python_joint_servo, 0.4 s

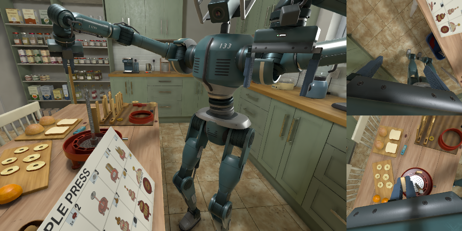R joints 113 37 -109 60 -96 108 -63, 559 -407 410, -8 -45 -89, -98 20 -1, 10. L joints 125 73 -96 122 114 -108 52, 329 307 420, 0 0 -100, 0 -100 0, 110. Torso joints 463. Base. Camera 775 411 490, -67 -65 -35, -70 72 2
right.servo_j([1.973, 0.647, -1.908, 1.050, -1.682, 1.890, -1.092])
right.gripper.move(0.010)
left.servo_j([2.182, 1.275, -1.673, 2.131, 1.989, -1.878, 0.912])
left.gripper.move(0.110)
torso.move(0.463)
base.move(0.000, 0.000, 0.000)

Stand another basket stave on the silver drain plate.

right.servo_j([1.925, 0.640, -1.902, 1.126, -1.706, 1.794, -1.145])
right.gripper.move(0.000)
